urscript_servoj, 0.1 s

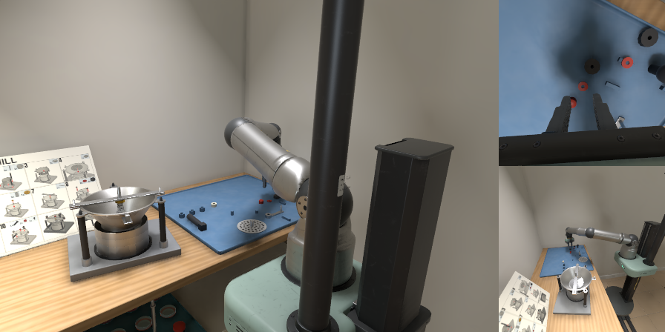R joints 6 77 -69 64 68 78 -3, 589 -381 80, 0 0 -100, -88 -48 0, 32. Torso joints 590. Base. Camera -352 549 567, 72 -63 -29, -65 -76 2
servoj([0.1030, 1.3392, -1.2087, 1.1123, 1.1931, 1.3591, -0.0589])
rq_move(181)
set_torso([0.590])
set_base([0.000, 0.000, 0.0000])

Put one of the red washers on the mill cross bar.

servoj([0.1066, 1.3440, -1.2042, 1.1110, 1.1947, 1.3534, -0.0606])
set_base([0.000, 0.000, 0.0002])
